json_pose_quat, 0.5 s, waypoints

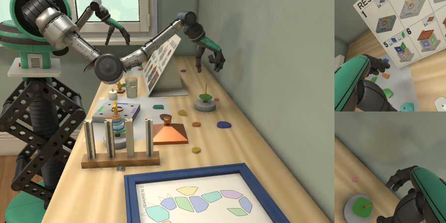R 621 -332 973, 0 0 -100, 100 -7 0, 58, tips 15 10 124, 24 83 126, 6 83 125, -10 40 66, -21 39 60. L 377 268 990, -5 0 -100, -100 0 5, 96, tips 15 12 123, 21 -106 124, 4 -106 125, -13 -107 122, -28 -104 102. Base. Camera 80 -1322 1268, 32 86 -40, 94 -35 0
{"right": {"position": [0.621, -0.332, 0.973], "rotation": [0.001, -0.730, -0.684, 0.000], "gripper": 0.058, "thumb": [0.015, 0.010, 0.124], "index": [0.024, 0.083, 0.126], "middle": [0.006, 0.083, 0.125], "ring": [-0.010, 0.040, 0.066], "little": [-0.021, 0.039, 0.060]}, "left": {"position": [0.377, 0.268, 0.990], "rotation": [0.017, 0.707, -0.707, -0.018], "gripper": 0.096, "thumb": [0.015, 0.012, 0.123], "index": [0.021, -0.106, 0.124], "middle": [0.004, -0.106, 0.125], "ring": [-0.013, -0.107, 0.122], "little": [-0.028, -0.104, 0.102]}, "base": [0.000, 0.000, 0.000]}

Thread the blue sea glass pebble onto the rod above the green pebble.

{"right": {"position": [0.605, -0.429, 1.008], "rotation": [0.003, -0.825, -0.565, 0.004], "gripper": 0.059, "thumb": [0.015, 0.010, 0.125], "middle": [0.006, 0.084, 0.125], "little": [-0.021, 0.039, 0.059]}, "left": {"position": [0.377, 0.267, 0.990]}, "base": [0.000, 0.000, 0.001]}
